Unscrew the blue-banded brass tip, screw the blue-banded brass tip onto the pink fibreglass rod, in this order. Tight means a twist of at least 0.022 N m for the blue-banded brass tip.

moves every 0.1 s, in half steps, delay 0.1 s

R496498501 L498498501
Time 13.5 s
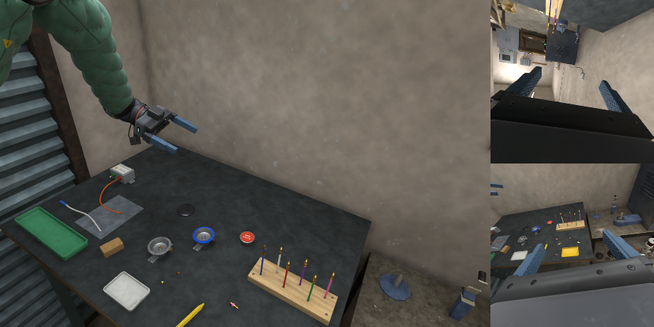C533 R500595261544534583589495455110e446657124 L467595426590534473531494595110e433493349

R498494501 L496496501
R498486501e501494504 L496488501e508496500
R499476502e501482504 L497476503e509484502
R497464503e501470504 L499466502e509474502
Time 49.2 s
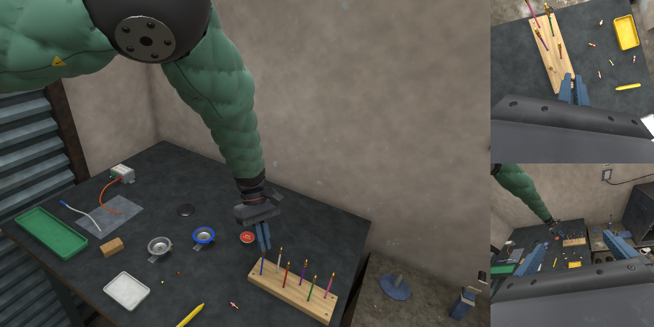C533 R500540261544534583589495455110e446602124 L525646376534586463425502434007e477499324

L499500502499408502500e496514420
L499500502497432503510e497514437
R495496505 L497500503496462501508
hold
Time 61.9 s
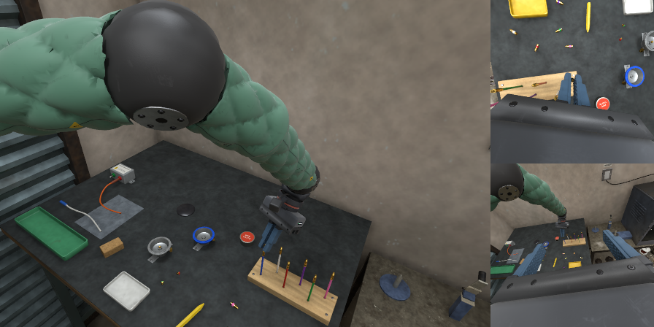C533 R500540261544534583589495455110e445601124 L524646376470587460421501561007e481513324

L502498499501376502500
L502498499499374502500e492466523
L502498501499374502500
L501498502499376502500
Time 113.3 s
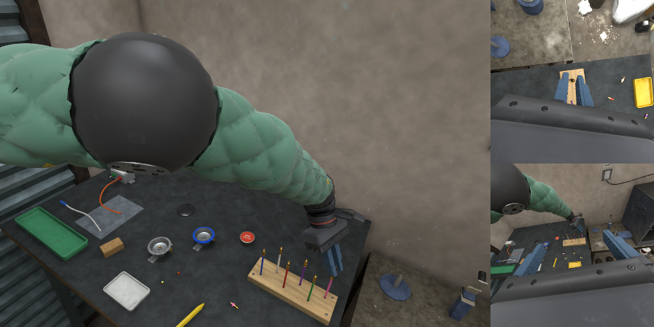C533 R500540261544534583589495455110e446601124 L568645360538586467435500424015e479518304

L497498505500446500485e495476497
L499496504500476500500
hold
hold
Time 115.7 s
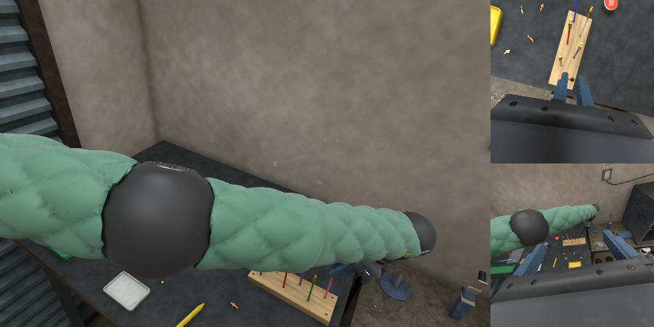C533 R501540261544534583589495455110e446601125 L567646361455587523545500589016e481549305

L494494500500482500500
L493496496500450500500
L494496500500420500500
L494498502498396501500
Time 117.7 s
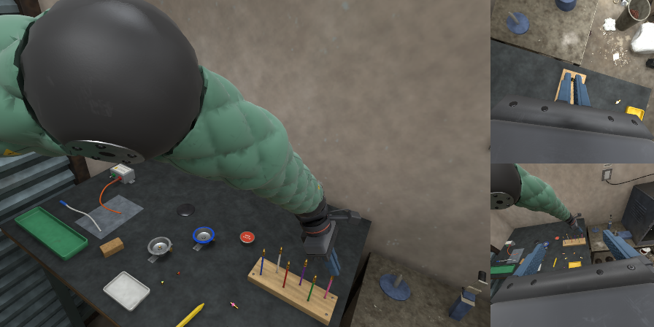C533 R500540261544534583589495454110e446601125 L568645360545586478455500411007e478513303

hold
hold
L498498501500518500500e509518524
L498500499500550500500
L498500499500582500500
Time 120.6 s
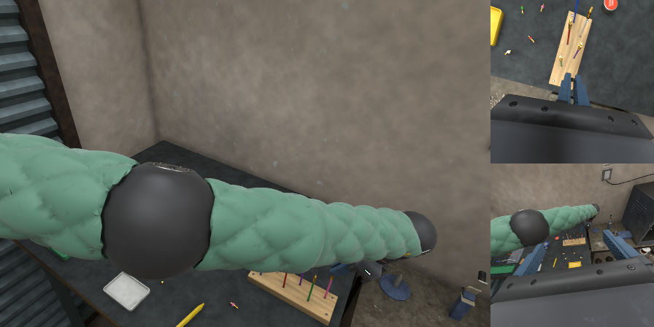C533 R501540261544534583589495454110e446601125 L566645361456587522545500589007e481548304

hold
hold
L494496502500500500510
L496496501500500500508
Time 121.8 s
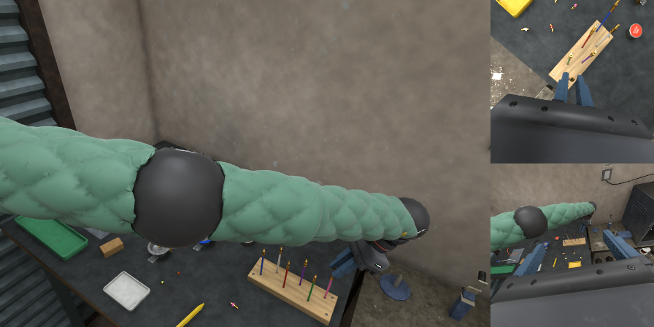C533 R501540261544534583589495454110e446601125 L567646360451587491482500598015e483550319

L497494497499376498500e507480560
L499494496499378498500
L501494496498374499500
L501498498498378501500
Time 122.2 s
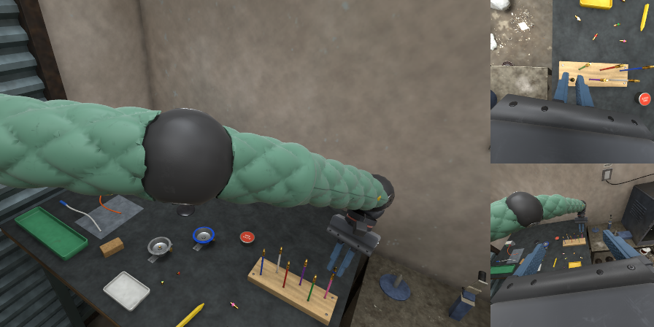C533 R500540261544534583589495455110e445601124 L567646359477587456412500547015e484538322

L502498501498380501500
L501498502500380500500e492450463
L499496504500378500500
L501494502500384500500
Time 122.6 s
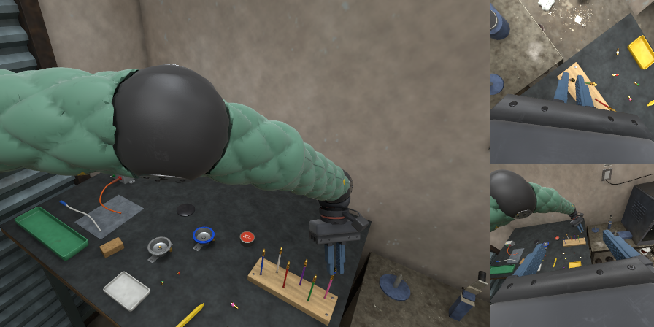C533 R501540261544534583589495455110e446601124 L568646360519586454408500462015e481524313

L499496502500392500500
L497498503500410500500e488476458
L497498505500434500485e492472488
L500498506500466500500
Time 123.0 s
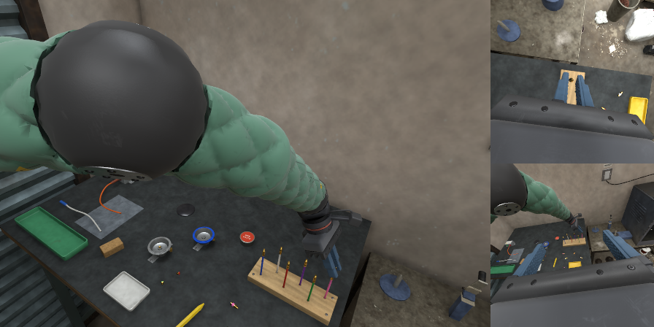C533 R500540260544534583589495455110e446601125 L568645360544586475450500413015e478515303

Le502506508
hold
hold
hold
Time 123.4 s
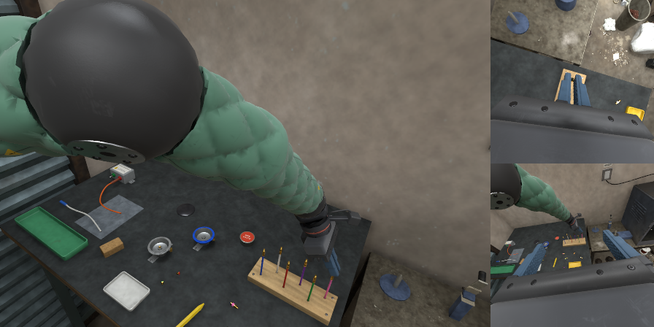C533 R501540261544534583589495454110e446601125 L568646360545586477455500411007e478514303

L498496501500508500500
L498496501500536500500
L498496499500570500500
L496496499502596499500
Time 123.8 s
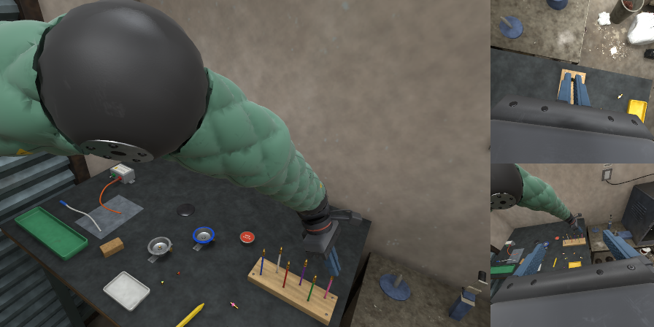C533 R501540261544534583589495455110e446601125 L568646360537587467435499424007e479516308

L496496499501614498500e522564579
L496496501501618496500e520588565
L496496501499622496500e517610553
L496498499501624496500
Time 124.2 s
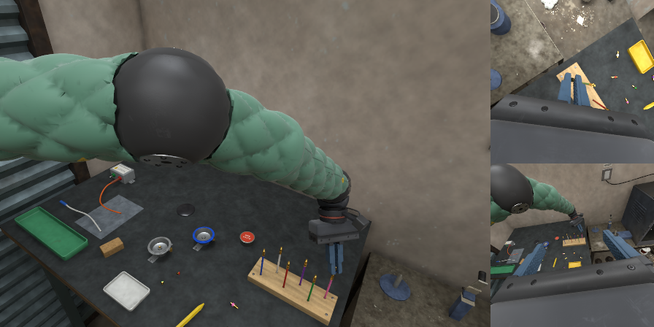C533 R501540261544534583589495454110e445601124 L567646360499586450400499499007e483529319

L496498499499624496500
L494498502499624496500
L494498502499622496500
L495498504499622496500
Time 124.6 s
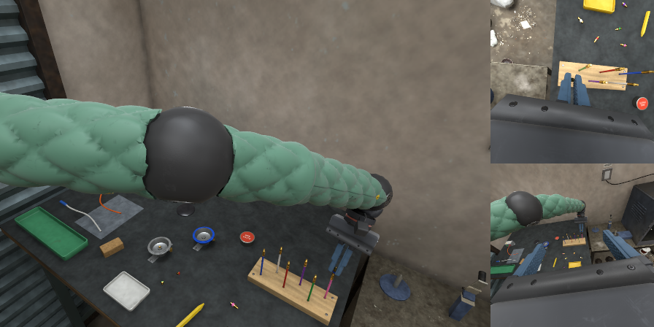C533 R501540261544534583589495454110e445601124 L566646360461587469437499577007e484545323

L495498504498622499500
L497498503498618499500
L497498503498610501500
L499498502498588501500e491522461
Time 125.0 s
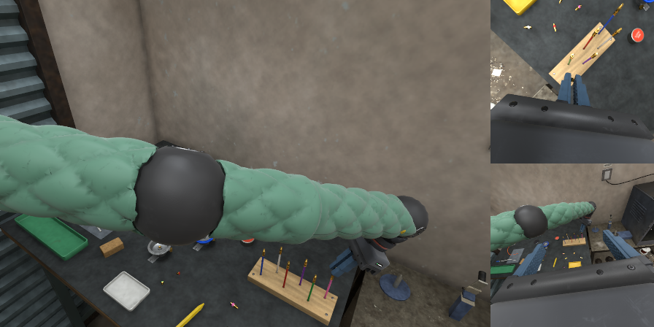C533 R500540261544534583589495455110e446601124 L566646361451587508515499599007e482550312

L499498502498568501510
L499498502498536501508
L497498503498514501500
hold
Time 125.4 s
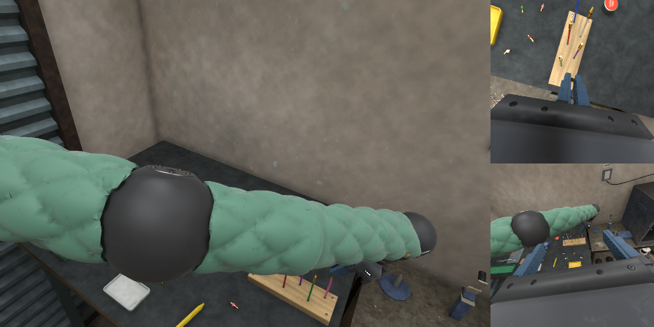C533 R501540261544534583589495455110e446601125 L567646361455586523545499589015e481549304

L496498501498492501500
L496496499500464500500
L493496498499432498500
L494496500499402498500
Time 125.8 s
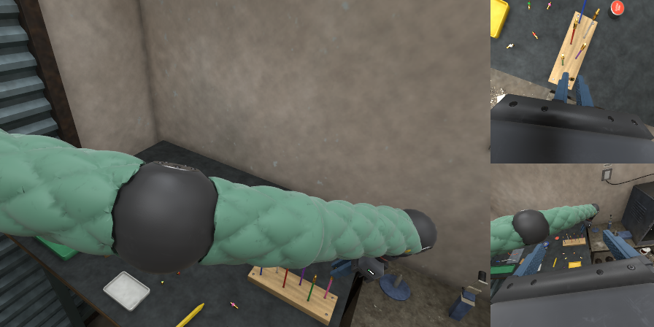C533 R500540260544534583589495454110e446601125 L567646360452587511522499598015e482550311

L494496500498386501500e512520615
L496496501498380501500
L498494499498376499500
L499494496498376499500
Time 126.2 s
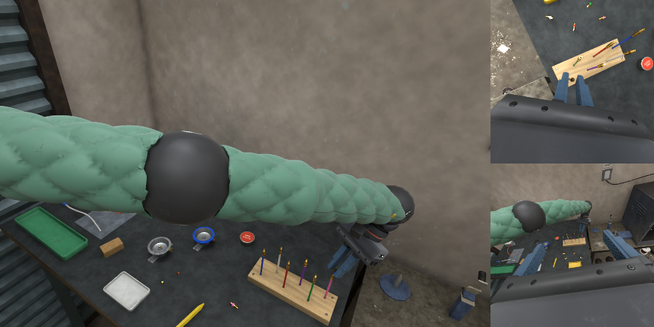C533 R501540261544534583589495455110e446601124 L567646360460587471441500581015e484545323

L499494496498378501500e500460515
L501496498498378501500
L502496501500376500500
L501498502500376500500
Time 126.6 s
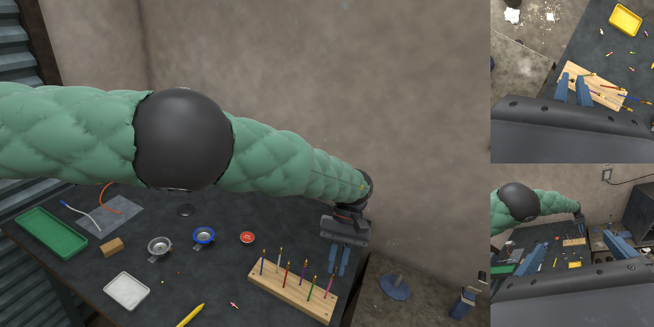C533 R500540261544534583589495455110e445601124 L567646359498587450400500504015e483531318

L501496504500382500500e489454453
L501496502500386500500
L499496504500394500500
L497498505500410500500e488478458
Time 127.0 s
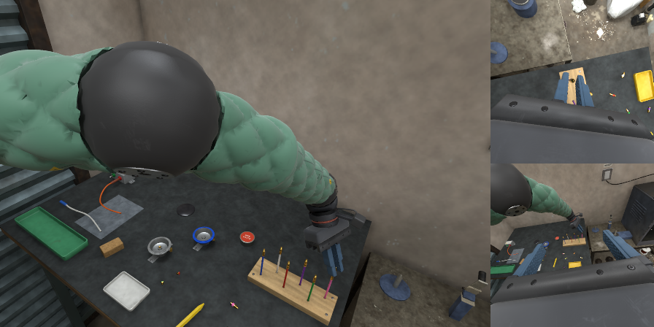C533 R500540261544534583589495455110e446601124 L568646360535586464429500429015e479520305

L497498503500432500485e492472486
L497498505500464500500
L497498503
hold
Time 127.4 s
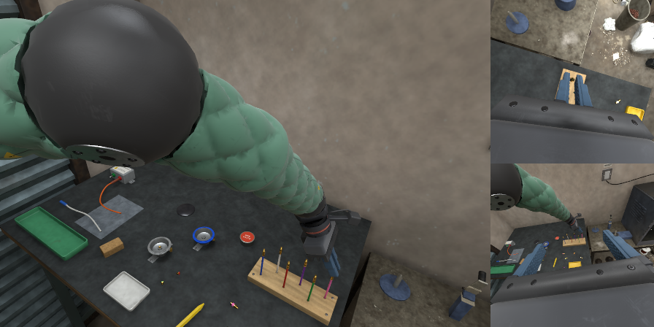C533 R500540261544534583589495454110e446601125 L568646360545586477455500411007e478514303

hold
hold
L498498501500508500500
L498498501500536500500e513524538
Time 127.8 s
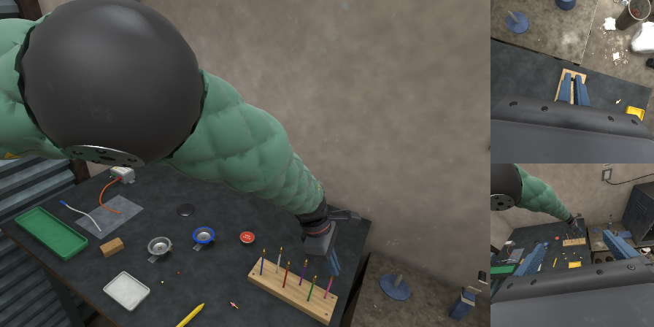C533 R500540261544534583589495454110e446601125 L568646360544587476453500412007e478514303

L498498499500568500500
L498498499499598498500
L498498499501612498500
L496498499501620496500e520590563
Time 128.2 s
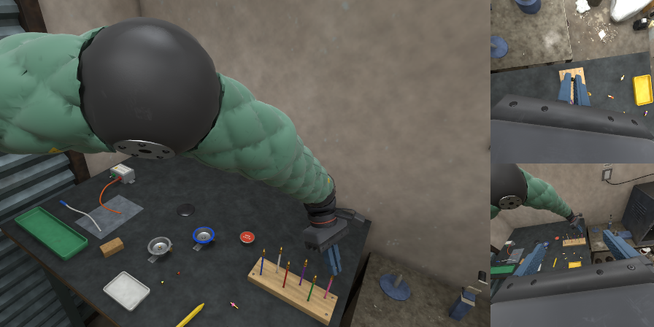C533 R501540261544534583589495454110e446601124 L567646360521587455410498456007e481521315

L496498499501622496500e520610555
L496498499499622496500
L496498499499624496500
L496498499499624496500
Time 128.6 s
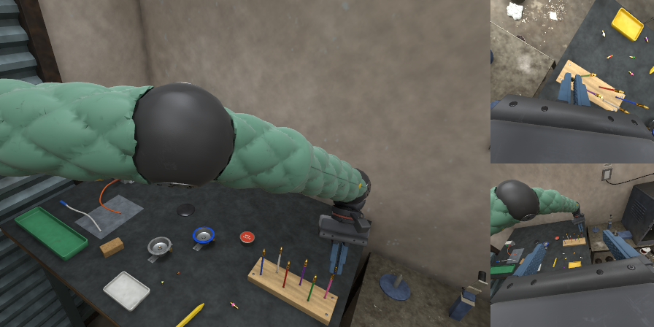C533 R501540261544534583589495454110e446601124 L567646360477586455410499543007e484538323

L494498502499622496500
L494498502497624497500
L494498502498622499500
L494498502498616499500
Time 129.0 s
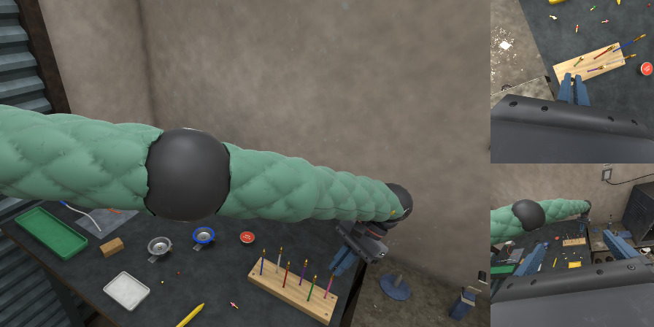C533 R501540261544534583589495454110e446601124 L566646360451587488475499597007e483549320

L497498503498610499500e493532460
L497498503498590501500
L497498503498566501500
L497498503498538501500
